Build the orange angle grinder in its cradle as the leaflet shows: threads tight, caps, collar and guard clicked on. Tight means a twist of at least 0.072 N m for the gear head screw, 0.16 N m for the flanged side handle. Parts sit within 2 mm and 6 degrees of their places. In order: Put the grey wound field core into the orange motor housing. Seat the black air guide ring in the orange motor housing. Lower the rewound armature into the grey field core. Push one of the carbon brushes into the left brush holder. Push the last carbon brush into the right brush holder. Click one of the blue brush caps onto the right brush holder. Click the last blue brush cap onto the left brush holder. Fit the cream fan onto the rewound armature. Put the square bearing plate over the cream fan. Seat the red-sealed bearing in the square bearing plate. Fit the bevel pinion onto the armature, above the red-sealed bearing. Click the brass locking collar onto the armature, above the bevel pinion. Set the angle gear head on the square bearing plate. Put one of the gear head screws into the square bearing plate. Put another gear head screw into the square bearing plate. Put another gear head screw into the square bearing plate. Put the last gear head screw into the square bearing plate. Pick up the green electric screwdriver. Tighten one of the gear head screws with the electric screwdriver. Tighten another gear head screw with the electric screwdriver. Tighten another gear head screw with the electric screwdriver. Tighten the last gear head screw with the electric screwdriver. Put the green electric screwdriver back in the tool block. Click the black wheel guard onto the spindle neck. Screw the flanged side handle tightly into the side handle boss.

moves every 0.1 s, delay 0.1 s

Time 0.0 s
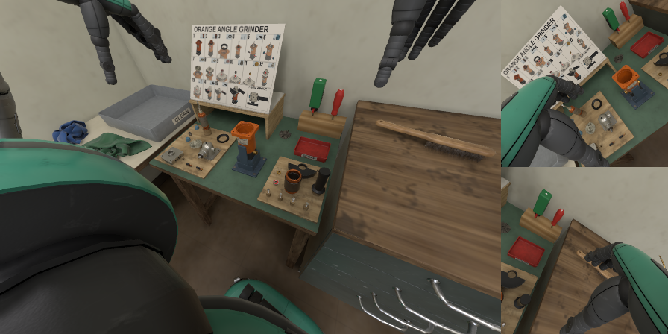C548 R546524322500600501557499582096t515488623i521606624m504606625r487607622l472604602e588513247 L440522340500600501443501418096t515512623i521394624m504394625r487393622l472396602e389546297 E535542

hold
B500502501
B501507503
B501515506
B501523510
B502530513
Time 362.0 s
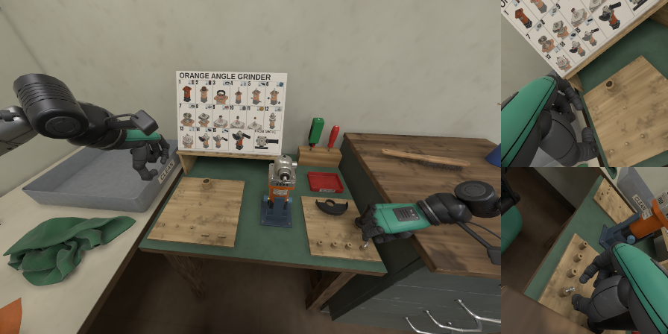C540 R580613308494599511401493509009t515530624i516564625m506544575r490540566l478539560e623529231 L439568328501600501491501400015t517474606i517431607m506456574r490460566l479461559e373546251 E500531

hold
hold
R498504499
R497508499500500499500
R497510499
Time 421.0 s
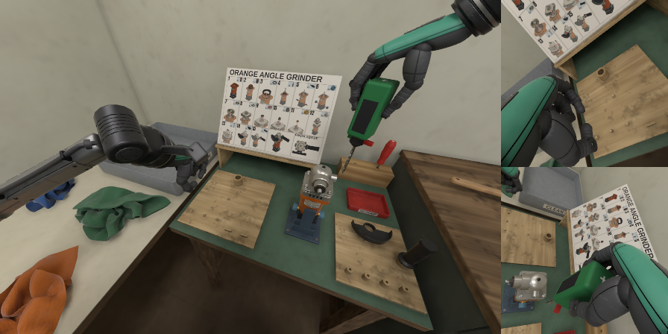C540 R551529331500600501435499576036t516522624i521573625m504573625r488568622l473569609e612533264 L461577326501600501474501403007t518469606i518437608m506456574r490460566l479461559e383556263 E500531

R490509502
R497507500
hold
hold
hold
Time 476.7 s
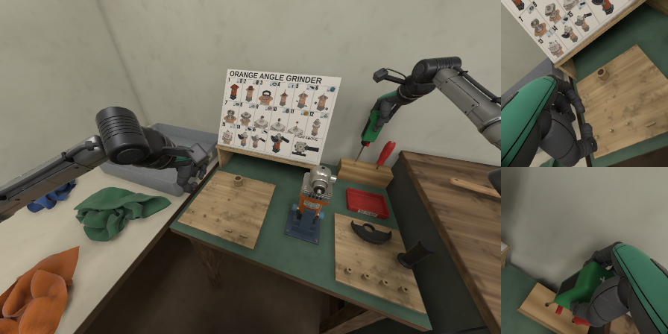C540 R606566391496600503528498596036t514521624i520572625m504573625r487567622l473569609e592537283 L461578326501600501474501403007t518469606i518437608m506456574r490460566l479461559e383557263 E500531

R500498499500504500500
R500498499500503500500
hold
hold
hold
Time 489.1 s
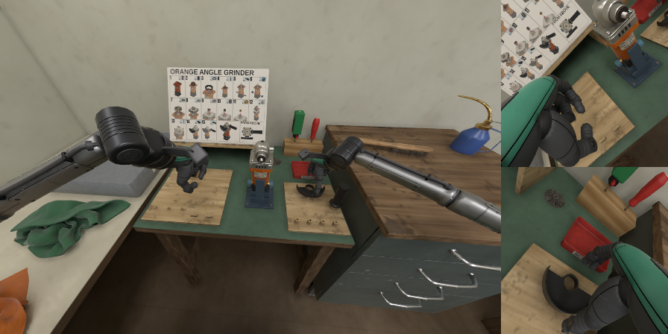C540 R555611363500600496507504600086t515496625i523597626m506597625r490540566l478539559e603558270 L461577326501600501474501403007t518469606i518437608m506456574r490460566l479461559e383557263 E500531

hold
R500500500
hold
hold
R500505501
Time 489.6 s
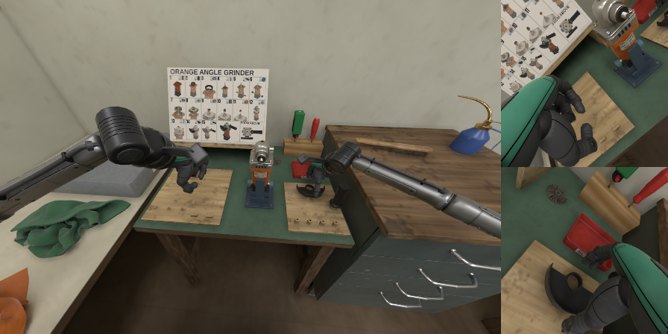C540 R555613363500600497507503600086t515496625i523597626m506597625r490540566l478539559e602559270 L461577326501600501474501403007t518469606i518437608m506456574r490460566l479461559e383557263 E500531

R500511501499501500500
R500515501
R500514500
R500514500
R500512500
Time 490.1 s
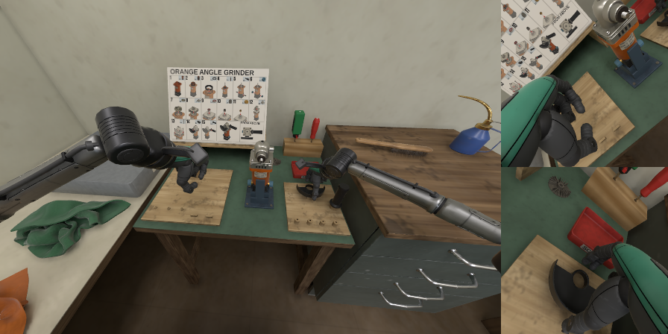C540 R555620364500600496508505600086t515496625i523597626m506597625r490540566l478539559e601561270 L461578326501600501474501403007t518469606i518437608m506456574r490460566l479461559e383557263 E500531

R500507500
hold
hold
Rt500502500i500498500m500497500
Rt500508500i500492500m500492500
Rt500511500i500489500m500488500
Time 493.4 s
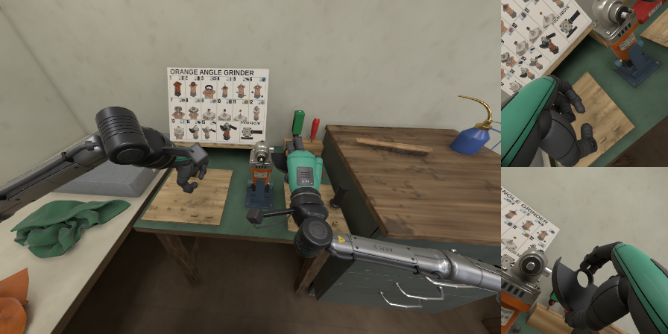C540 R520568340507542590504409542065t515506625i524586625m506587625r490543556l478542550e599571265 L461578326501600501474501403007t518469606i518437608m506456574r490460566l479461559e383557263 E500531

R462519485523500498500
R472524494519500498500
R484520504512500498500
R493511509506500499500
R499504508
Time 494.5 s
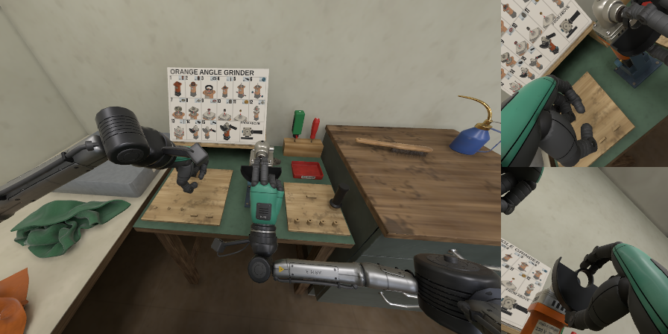C540 R502576336508504600501400504065t515506625i524586625m506586625r490543556l478542550e580583270 L461578326501600501474501403007t518469606i518437608m506456574r490460566l479461559e383557263 E500531

R500500505
R501500505
R501499505
R501499505
R500499505
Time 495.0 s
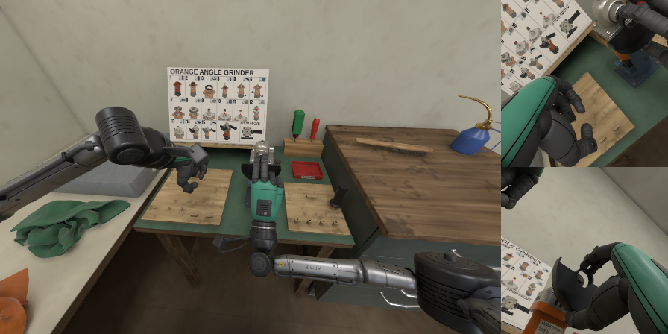C540 R502576339508504600501400504065t515506625i524586625m506586625r490543556l478542550e580583270 L461578326501600501474501403007t518469606i518437608m506456574r490460566l479461559e383557263 E500531

R500500505
R501500505
R501499505
R500499505
R500499505
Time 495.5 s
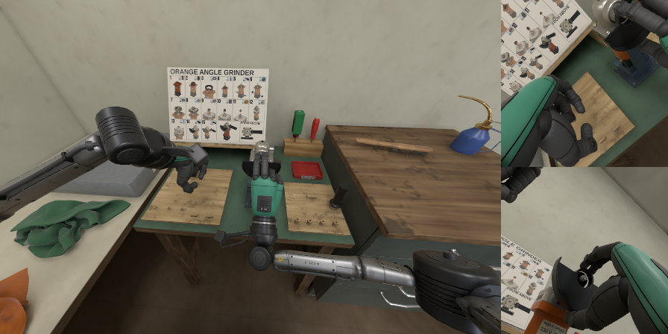C540 R502576342508504600501400504065t515506625i524586625m506586625r490543556l478542550e580583271 L461578326501600501474501403007t518469606i518437608m506456574r490460566l479461559e383557263 E500531

R500499505
R500499505
R501500505e499496504
R501500505
R500499504
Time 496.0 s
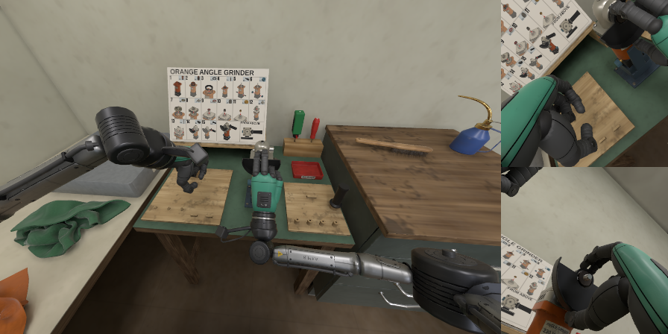C540 R502576345508504600501400504065t515506625i524586625m506586625r490543556l478542550e579582272 L461578326501600501474501403007t518469606i518437608m506456574r490460566l479461559e383557263 E500531

R500499504
R501500504
R501500504
hold
hold
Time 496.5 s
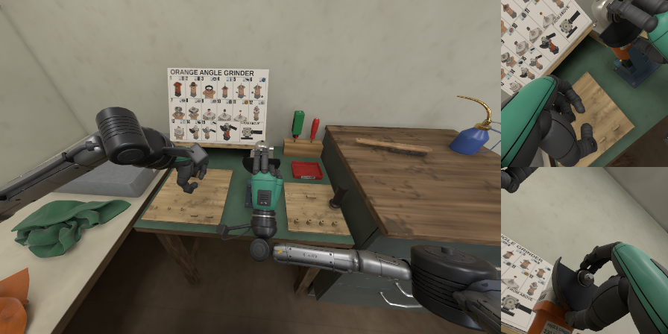C540 R502576346508504600502400504065t515506624i523586625m506586625r490543556l478542550e579581273 L461578326501600501474501403007t518469606i518437608m506456574r490460566l479461559e383557264 E500531

hold
R500500501500500500500
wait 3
Rt501514499i499494500m500493499
Rt500502500i500499500m500499500
Rt500499500i500501500m500501500
Rt500499500i500502500m500502500
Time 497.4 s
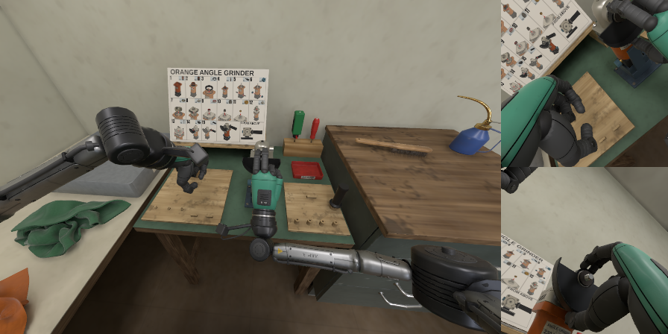C540 R502576346508504600502400504067t515505624i523586625m506587625r490543556l478542550e579581273 L461578326501600501474501403007t518469606i518437608m506456574r490460566l479461559e383557264 E500531

Rt500499500i500502500m500502500
Rt500498500i500503500m500503500
Rt500493500i500508500m500507500r500499502l500499502
Rt500493500i500508500m500507500r500499504l500499503
R500500499t500496500r500497505l501498506
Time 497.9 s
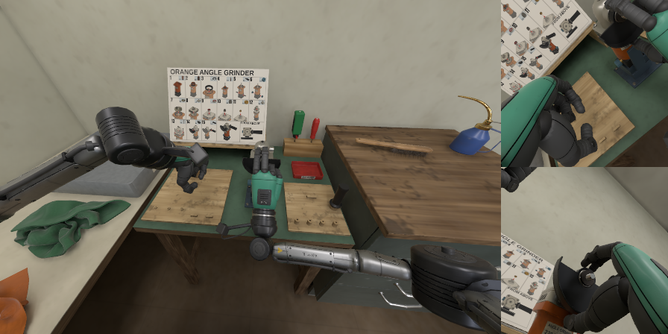C540 R502576346508504600502400504080t515499624i524593625m506593625r490542557l478541552e579581273 L461578326501600501474501403007t518469606i518437608m506456574r490460566l479461559e383557263 E500531

Rr500499506l501499503
hold
Rr500501503l500500502
R500500496r500500502
R500500485r500500502
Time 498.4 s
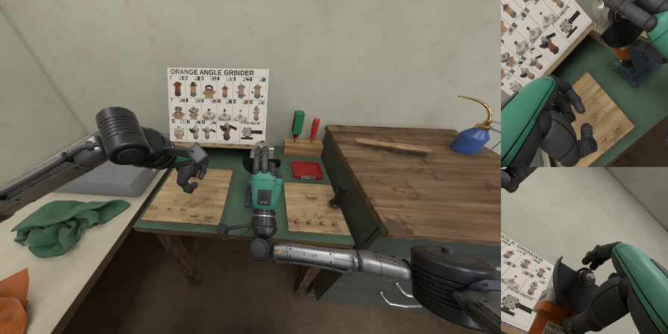C540 R502576346508504600502400504085t515497624i524597625m506596625r490541564l478540557e579581273 L461578326501600501474501403007t518469606i518437608m506456574r490460566l479461559e383557263 E500531

R504499479498500499500l500500502
R514495483491500497500
R526492492484499494500t500505500i500494500m500495500l501499502
R537492499478498492500t500511500i500489500m500489500e547472485
R543494503474497491500t500513500i500487500m500487500e552462481
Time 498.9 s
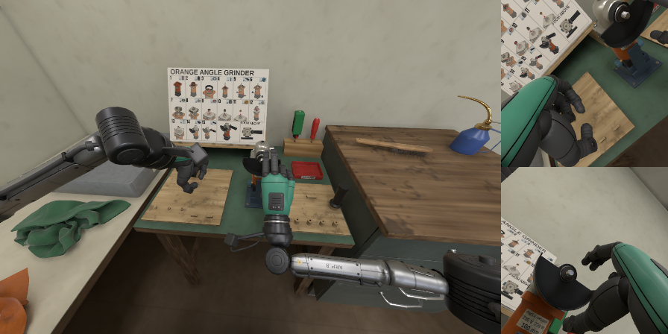C540 R510575339507521598495402521078t515500624i523593625m506593625r490540566l479539560e589579268 L461578326501600501474501403007t518469606i518437608m506456574r490460566l479461559e383557263 E500531

R544497504472495491500t500512500i500487500m500488500e550456476
R544500505473494491500t500510500i500494500m500495500
R543502505474493492500t500504500i500495500m500495500
R541503506474493493500t500503500
R539504506475493494500t500502500m500498500
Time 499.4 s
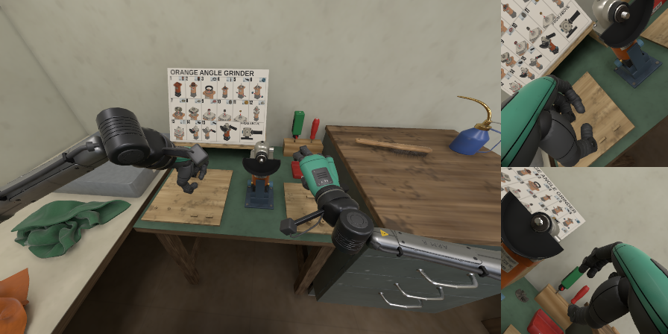C540 R534577341506564577475426563049t515515624i524578625m506579625r490540566l479539560e614557255 L461578326501600501474501403007t518469606i518437608m506456574r490460566l479461559e383557263 E500531

R537505506477492496500t500499500
R535506505478492497500t500503500i500498500m500498500
R533506505479492497500t500501500i501500500m501499500
R532507506480492498500i500501500
R531508506480492499500i500501500
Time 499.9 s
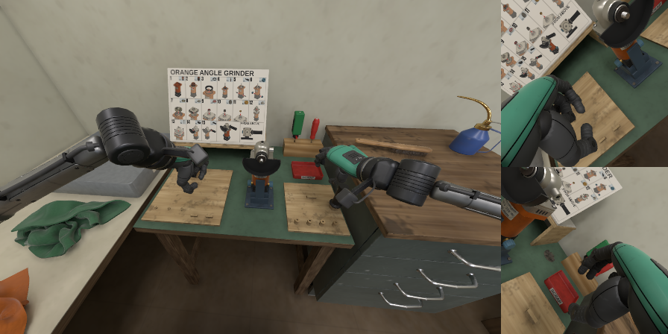C540 R553581344504589546460459582045t515517624i524577625m506577625r490540566l479539560e622541242 L461578326501600501474501403007t518469606i518437608m506456574r490460566l479461559e383557263 E500531

R532510506479491499500
R532513506478491499500
R529515506479490500500
R523517505482491501500
R513517503488494501500
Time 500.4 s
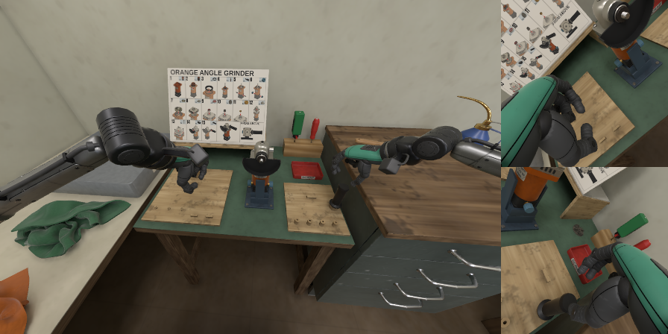C540 R570589346500600507444494583045t515517624i524577625m507577625r490540566l479539560e620540247 L461578326501600501474501403007t518469606i518437608m506456574r490460566l479461559e383557263 E500531

R506515501494497500500
R502508500
hold
R500500499
hold
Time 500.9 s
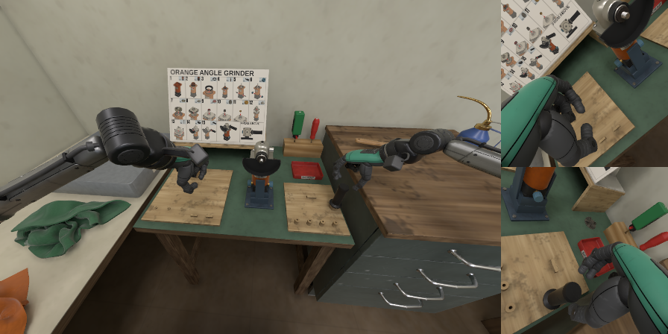C540 R572593346500600502442498581045t515517624i524577625m507577625r490540566l479539560e619542249 L461578326501600501474501403007t518469606i518437608m506456574r490460566l479461559e383557263 E500531

R500503499
R500510498
R500516498
R500519499e499501503
R499519499
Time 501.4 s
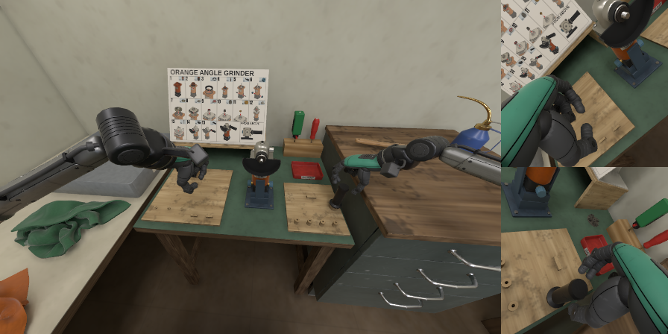C540 R572598346500600502442498582045t515517624i524577625m507577625r490540566l479539560e619542248 L461578326501600501474501403007t518469606i518437608m506456574r490460566l479461559e383557263 E500531

R500517500500500500500
R500514500
R500507500
hold
hold
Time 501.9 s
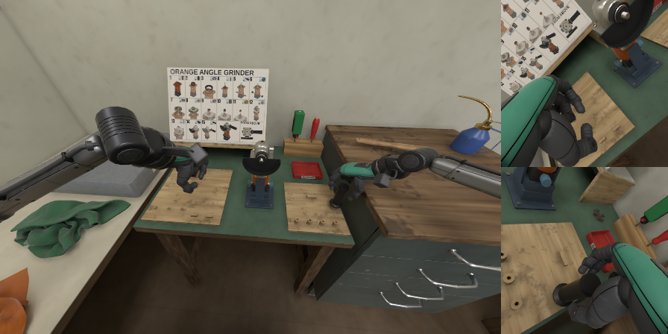C540 R572605346500600501442499581045t515517624i524577625m507577625r490540566l479539560e619543249 L461577326501600501474501403007t518469606i518437608m506456574r490460566l479461559e383557263 E500531

Rt500504500i500496500m500496500
Rt500510500i500490500m500491500
Rt500512500i500488500m500489500
Rt500511500i500488500m500489500
Rt500502500i500499500m499499500
Rt501513496i499496498m499496498r500500499l500500498
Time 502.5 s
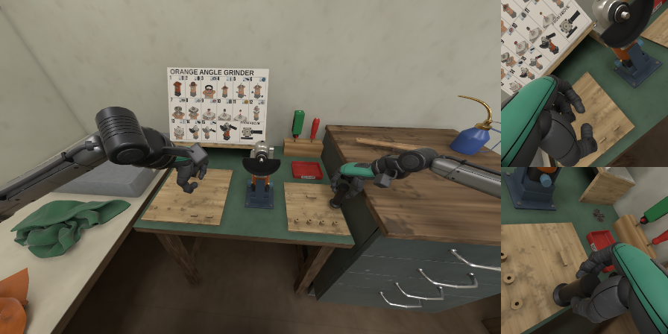C540 R572605346500600502442499581025t515526625i524566626m507567625r490540566l479539560e619543249 L461578326501600501474501403007t518469606i518437608m506456574r490460566l479461559e383557263 E500531

Rt503526490i498490496m499490495r500500497l500500497
Rt504532486i498484494m499485493
Rt503529487r500500497l501500497
Rt503530487i497481494m500483493r500500497
Ri497482494l501501498
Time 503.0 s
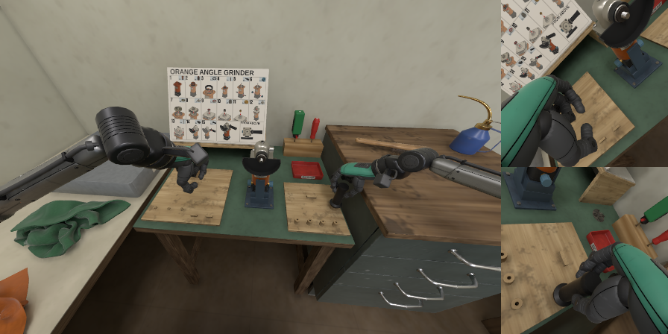C540 R572605345500600501442499581021t516530623i524566625m505566624r491540563l479539557e619543249 L461578326501600501474501403007t518469606i518437608m506456574r490460566l479461559e383557263 E500531

Rr499500497l500500498
hold
R500496500r500501497l500500498
R500488500
R499482500500501503500
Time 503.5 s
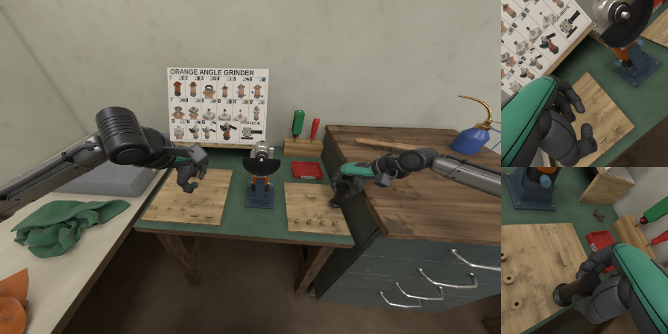C540 R572604345500600501442499581021t516530623i524566625m506566625r490541558l479539553e619543249 L461578326501600501474501403007t518469606i518437608m506456574r490460566l479461559e383557263 E500531

R498482501500503508500t502531487r499501498l500501499
R496484502500506514500
R494484503500508518500
R492482504500509521500r500502499l500501499
R489481505499510524500
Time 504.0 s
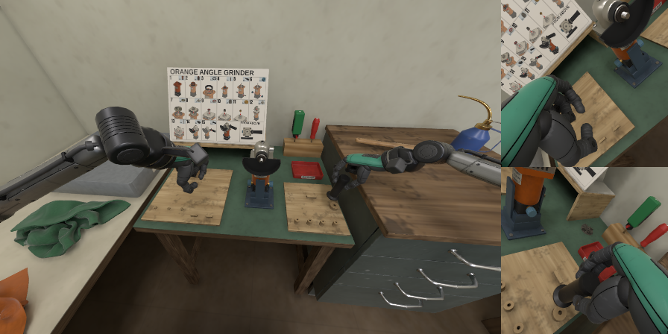C540 R569595347478597502451487586021t514530623i524565625m506566625r490542556l478540552e620542247 L461578326501600501474501403007t518469606i518437608m506456574r490460566l479461559e383557263 E500531

R487481506498511527500
R485483506496511527500
R485484507495510527500
R484484507495509527500
R483486507494509527500t506531487l500501500
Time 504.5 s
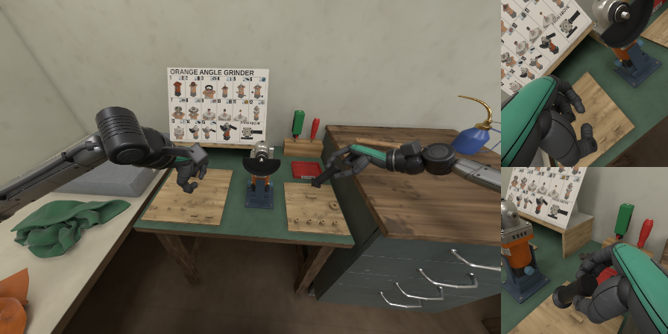C540 R559583350431573506482475595021t513530623i524565625m506566625r490543556l478541551e620544245 L461578326501600501474501403007t518469606i518437608m506456574r490460566l479461559e383557263 E500531

R482487507493508527500
R481487507493507527500
R480488507492506527500e494522504
R480490506492505527500e491530503
R479492505492503526500e489532503
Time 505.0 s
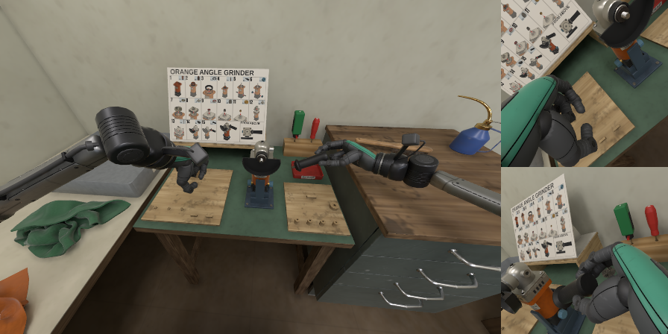C540 R548576354407536508502485599021t514530623i524565625m506566625r490543556l478542551e619551247 L461578326501600501474501403007t518469606i518437608m506456574r490460566l479461559e383557263 E500531

R481493505493502523500e488531503
R483495504494502519500e488528502
R484496503495501515500e488524502
R484497502497500509500e490518502
R486499501499500504500e493512502
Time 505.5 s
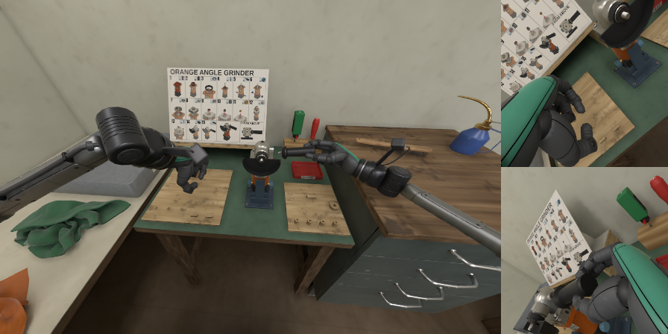C540 R539572356400502508508498600021t514530623i524565625m506566625r490543556l478542551e612566248 L461578326501600501474501403007t518469606i518437608m506456574r490460566l479461559e383557263 E500531

hold
R498499500500500501500
hold
hold
R499500499500502500500
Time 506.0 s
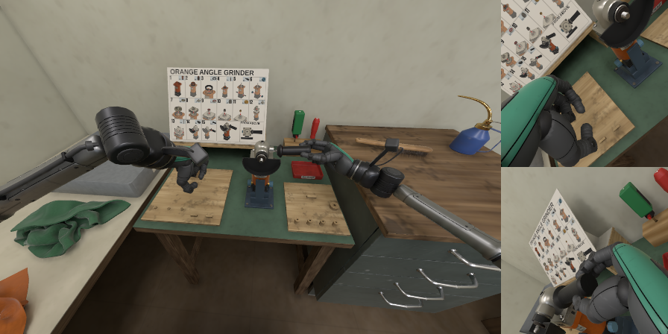C540 R536572356400500508508499600021t514530623i524565625m506566625r490543556l478542551e610569249 L461577326501600501474501403007t518469606i518437608m506456574r490460566l479461559e383557263 E500531

R499500499500503501500
R499500499500503502500e496509495
R499500499500504502500t506531488i496482494e495511494
R498500499500504502500
R499500500500503502500
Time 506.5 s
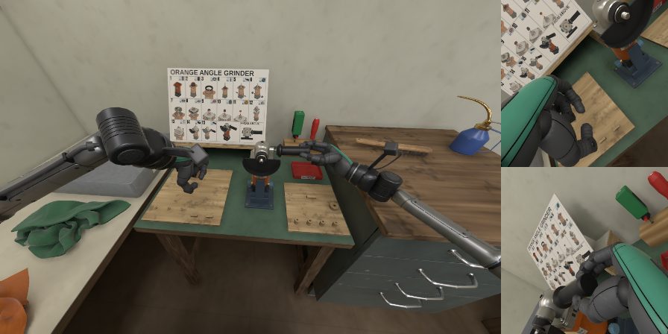C540 R536572356401497514514500599021t515530624i524566625m506566624r490543556l478542551e609572247 L461578326501600501474501403007t518469606i518437608m506456574r490460566l479461559e383557263 E500531

R499500500
hold
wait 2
R498499500
R496499500501501500500
R495499500e496507499
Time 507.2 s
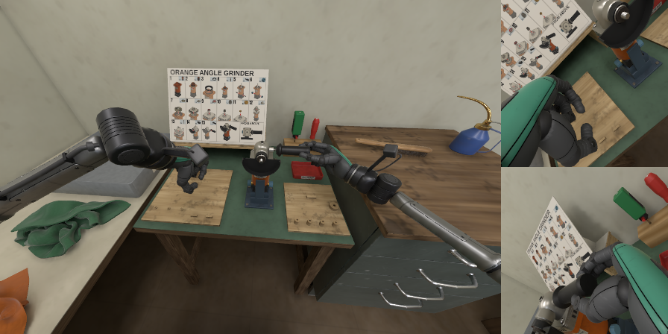C540 R536572357401496516516500599021t516529624i523566625m506565624r490543556l478542551e609574246 L461578326501600501474501403007t518469606i518437608m506456574r490460566l479461559e383557263 E500531

R494500500500501500500e496507499
R494500500t503531487i498481493e497504500
R494500500e497503501
R494500500e497504501
R495500500e497504501
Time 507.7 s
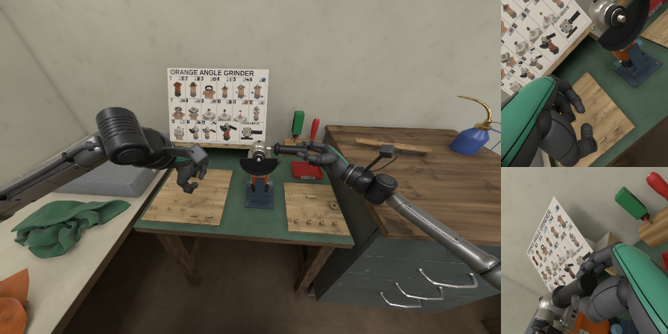C540 R533572357402496517517499598021t516529624i524566625m506565624r490543556l478542551e607576246 L461578326501600501474501403007t518469606i518437608m506456574r490460566l479461559e383557263 E500531

R496500500e498503501
R496500500e498503501
R496500500e498502501
R500499500e501499500
hold
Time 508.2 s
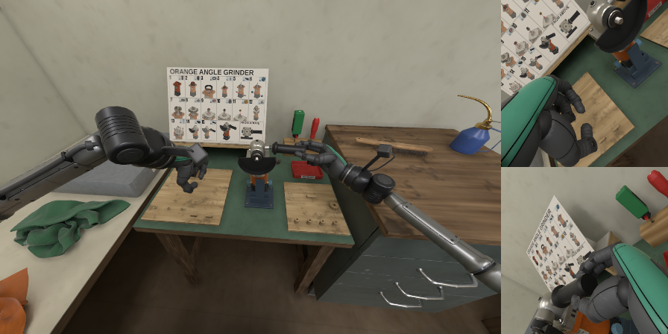C540 R532572357402496517517499598021t516529624i524566625m506565624r490543556l478542551e606578246 L461577326501600501474501403007t518469606i518437608m506456574r490460566l479461559e383557263 E500531

R499500500
Rt502531487
hold
hold
R499500500498500500500
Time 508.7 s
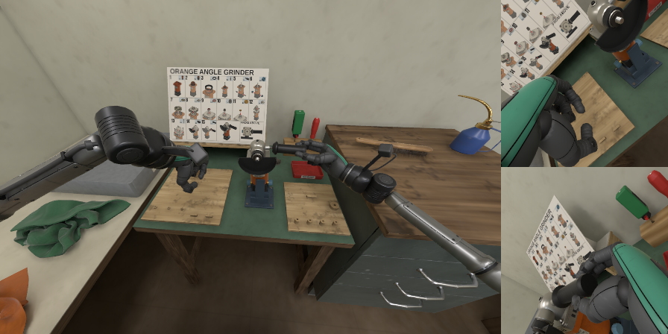C540 R532571357402496517517499598021t515529624i524565625m506565624r490543556l478542551e606577246 L461577326501600501474501403007t518469606i518437608m506456574r490460566l479461559e383556263 E500531

R498500500491500501500
R498499499484500501500
R498499499481500501500
R499499499480500501500
R499499499480500501500
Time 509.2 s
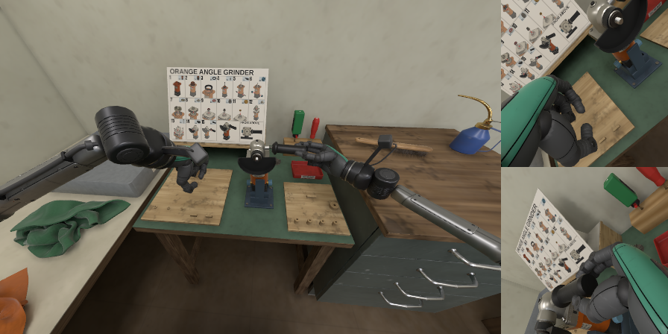C540 R532571357402498518517518597021t514529624i524565625m506565624r490543556l478542551e613564249 L461577326501600501474501403007t518469606i518437608m506456574r490460566l479461559e383556263 E500531

R498499499480500501500
R498499499481500501500
R499499499481500501500
R499499500480500501500
R498499500480500501500
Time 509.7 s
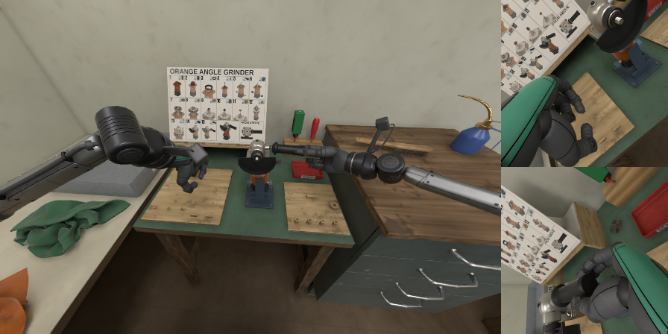C540 R532571356402501518516555582021t514529624i524565625m506565625r490543556l478542551e617543254 L461577326501600501474501403007t518469606i518437608m506456574r490460566l479461559e383557263 E500531

R498499500480500501500
R498499500481499501500
R498498500481499501500
R498498500480500502500
R498499500480500502500
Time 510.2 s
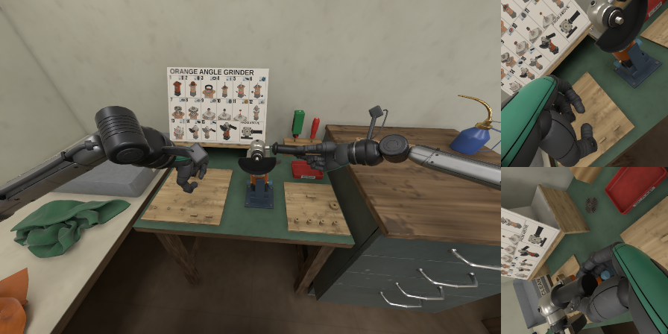C540 R532571356402505517515578560021t514529624i524565625m506565625r490543556l478542551e616539257 L461577326501600501474501403007t518469606i518437608m506456574r490460566l479461559e383556263 E500531

R498499500481499501500
R498498500481499501500
R497499500481500501500
R497499500481500502500
R498499500480499502500
